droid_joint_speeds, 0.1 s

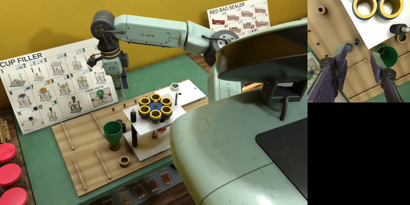R joints 32 119 -78 96 -60 106 2, 650 148 240, -5 -14 -99, -92 39 -1, 36. Torso joints 617. Base. Camera -91 338 864, 68 -29 -67, -38 -93 2

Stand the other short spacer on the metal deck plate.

[-0.15, -0.35, -0.23, -0.12, -0.08, 0.02, 1.25, 0.70, 0.004, 0.000, 0.000, 0.00]
